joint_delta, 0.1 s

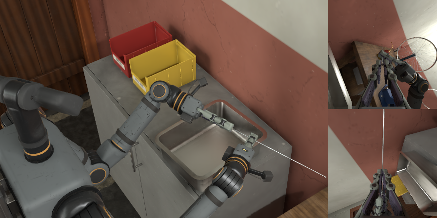R joints 14 -4 111 36 -61 72, 637 -77 265, 80 54 -25, -35 9 -93, 0. L joints 23 -7 104 53 -78 -170, 599 -5 287, 48 -84 -26, -37 -46 81, 6. Torso joints 718. Camera -61 -872 1382, 34 65 -68, 85 -52 -8

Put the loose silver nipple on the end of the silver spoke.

R500500499497501501500 L499502502502500502507
